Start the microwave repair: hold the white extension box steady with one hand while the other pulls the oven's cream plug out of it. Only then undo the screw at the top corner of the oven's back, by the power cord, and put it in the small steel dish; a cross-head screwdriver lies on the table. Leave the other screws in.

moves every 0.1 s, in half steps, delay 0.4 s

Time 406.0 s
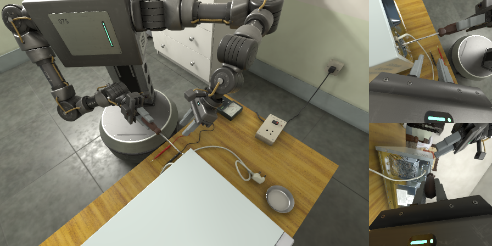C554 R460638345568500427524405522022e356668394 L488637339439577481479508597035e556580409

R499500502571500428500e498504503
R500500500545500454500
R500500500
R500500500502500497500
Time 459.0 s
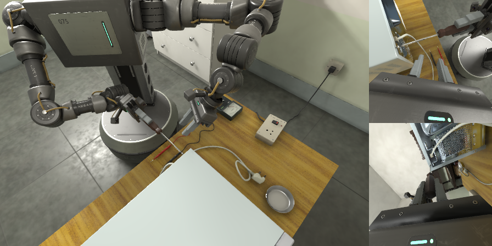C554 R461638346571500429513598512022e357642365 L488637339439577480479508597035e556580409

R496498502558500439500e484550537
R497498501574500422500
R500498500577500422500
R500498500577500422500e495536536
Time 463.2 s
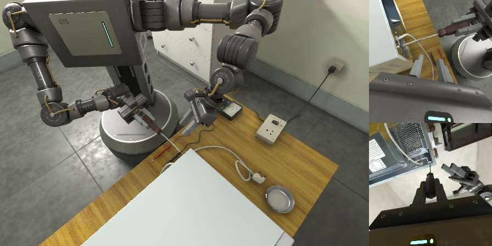C554 R460638346569497427573508568022e356650371 L488637339439577480479508597035e556580409

R503498495424500577500
R505498496431500569500e516452472
R505500496454500545500
hold
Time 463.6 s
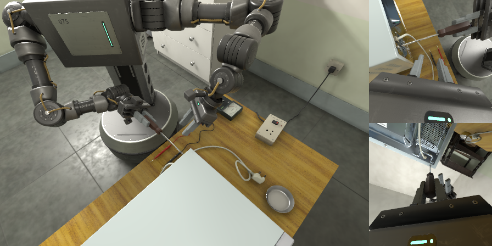C554 R460638346570498428554567551022e358643366 L488637339439577480479508597035e556580409

hold
hold
R496500502
R493498508505500496500e489526512
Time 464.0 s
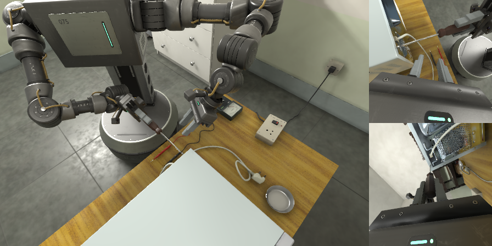C554 R460638346571499429515598514022e360635361 L488637339439577480479508597035e556581409

R493498508529500468500e474568538
R496498502558500439500e472578549
R497498501573500424500
R498500499577500422500
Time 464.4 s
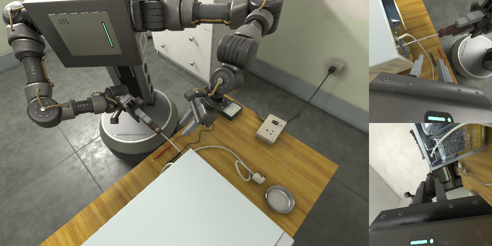C554 R460638346571499429514598513022e359637362 L488637338439577481479508597035e556581409

R500500500577500422500e495538534
R498500499575500421500
R497498501575500421500
R497500501577500422500e499534538
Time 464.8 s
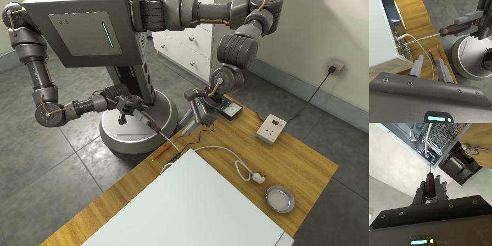C554 R459637347570498429551571548022e355648369 L488637339439577480479508597035e556580409

R500500500576498423500
R500500500575498421500
R498500499575500421500e505532544
R499500502577500422500
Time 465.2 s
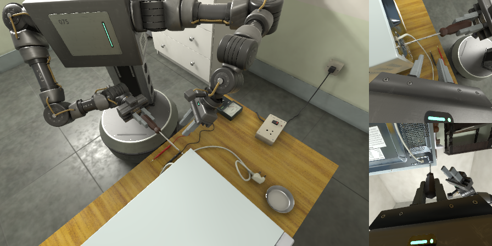C554 R459638347568497427573499568022e355657378 L488637339439577481479508597035e556580409

R499498502577500422500e509526542
R499500502577500422500e507520536
R500500500575500421500e505510519
R500500500569500427500e503502506
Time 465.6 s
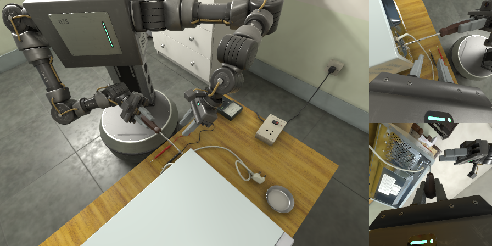C554 R459638346567498426550427547022e355664386 L488637339439577481479508597035e556580409

R500500500545500454500
hold
R500500500504500498500
hold
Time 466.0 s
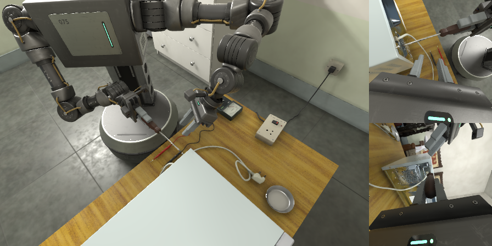C554 R459638346567500426497400497022e357668393 L488637339439577480479508597035e556581409

hold
R499498502
hold
R500498500
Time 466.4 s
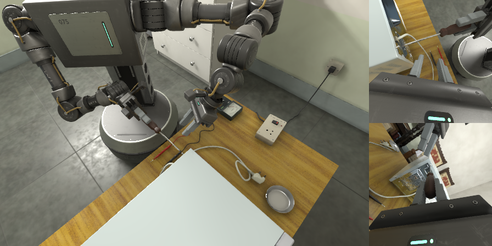C554 R459638346567501426484403484022e357668394 L488637339439577481479508597035e556580409

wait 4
R501500498
R502500497
R502498497
R501498498
R501500498
R501500498492500507500
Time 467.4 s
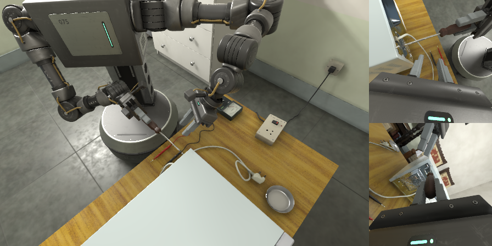C554 R459638346567501426484403484022e357668394 L488637339439577481479508597035e556580409

R501498498475500523500
R501498498457500543500
R504498498443500560500
R504498498433500570500
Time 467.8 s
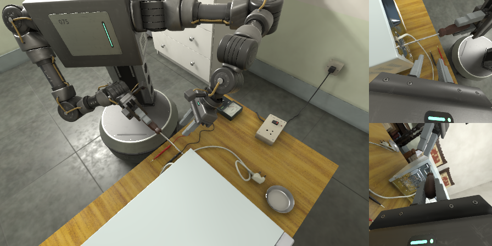C554 R460638346567501426484403484022e357668393 L488637339439577480479508597035e556580409

R502498497429500572500
R502500497426498573500
R502500497425498575500
R504498498428500574500
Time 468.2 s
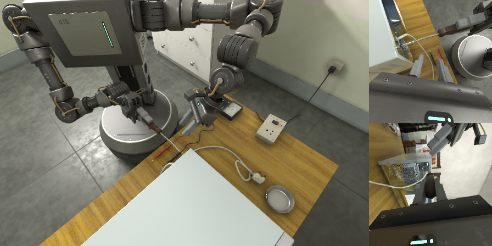C554 R460637345567500425519403517022e357665390 L488637339439577480479508597035e556580409

R505498496427500576500
R505500496426500573500
R505500496426500573500
R505498496425500575500
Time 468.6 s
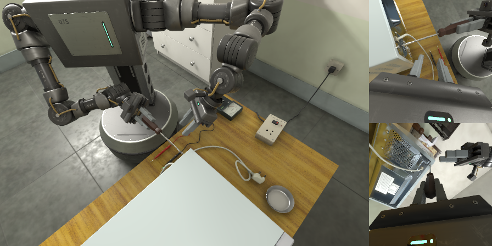C554 R460637345568498427565454561022e356659380 L488637339439577480479508597035e556580409

R505498496427500576500
R505500496425500575500
R505500496425500575500
R505498496425500575500
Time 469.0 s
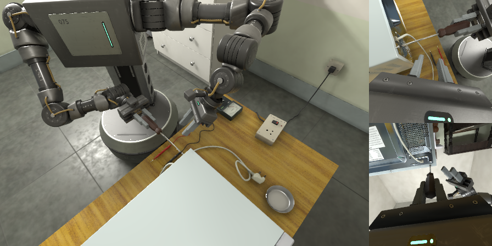C554 R460638346569497428572517568022e355655375 L488637339439577480479508597035e556580409

R505498496425500575500
R504500493441500559500
R504500493469500531500
hold
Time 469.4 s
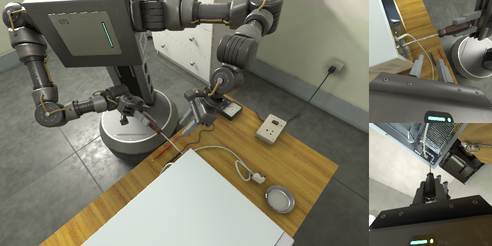C554 R460638346570499429538585536022e356646367 L488637339439577480479508597035e556580409

hold
R496500502
R493498508503500495500e493526517
R494498506529500468500e486546533
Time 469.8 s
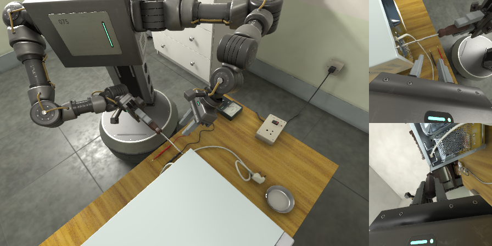C554 R460638346571500429513598513022e357642364 L488637339439577480479508597035e556580409

R496498502558500439500e487550539
R497500501573500424500
R500500500577500422500
R498498499577500422500e497536537
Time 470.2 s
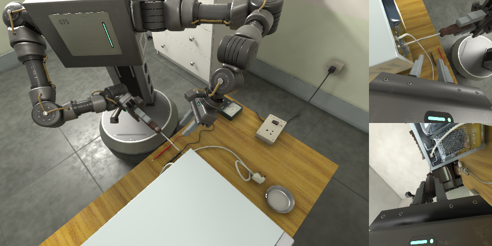C554 R460638347571499429517597516022e356644366 L488637339439577481479508597035e556581409

R497498501577500422500
R498500499575500421500e501534539
R500500500575500421500
R500498500575500421500
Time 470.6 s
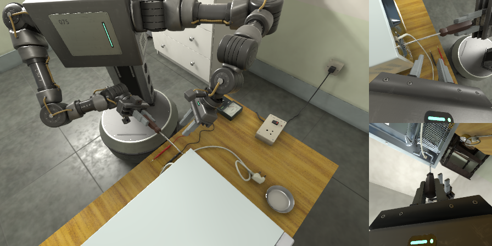C554 R459637346570498428561555557022e354654374 L488637339439577481479508597035e556581409

R497500501578500420500e505528544
R497500501577500422500
R500500500577498422500
R500500500574498422500e506516526
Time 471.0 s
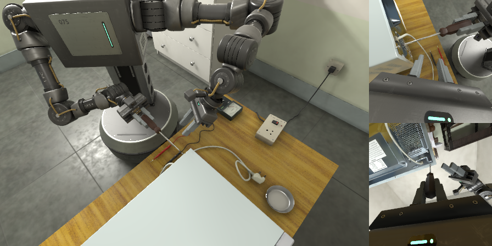C554 R459637346568497427571479567022e355661383 L488637339439577481479508597035e556581409

R500500500575500421500e504502505
R500500500577500422500e504498500
R499500502571500428500e503500499
R499500502545500454500
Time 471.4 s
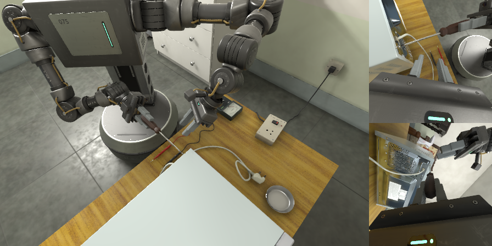C554 R459638346567499426532410530022e356668394 L488637339439577481479508597035e556580409

R500500500517500482500
hold
hold
R500498500
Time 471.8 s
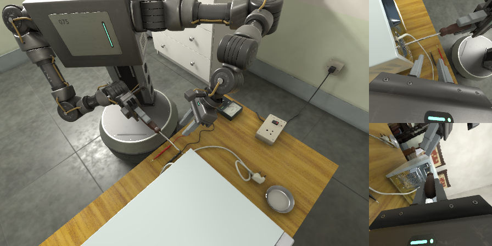C554 R459638346567501426487402487022e357668394 L488637339439577480479508597035e556581409

R501498498
R502498497
hold
R501500498
R501500498
